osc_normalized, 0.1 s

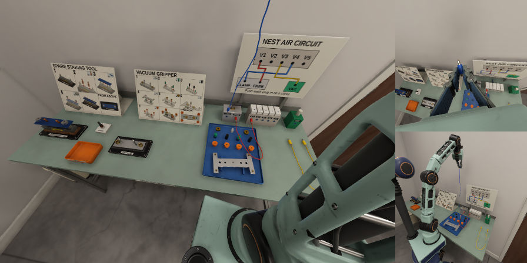R 528 137 712, 64 38 -67, 50 -86 -1, 13. Base. Camera -9 157 650, 58 18 -79, 30 -95 0

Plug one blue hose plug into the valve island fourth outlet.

[0.028, -0.148, 0.004, 0.021, -0.032, -0.021, 1.00, 0.000, 0.000, 0.000]
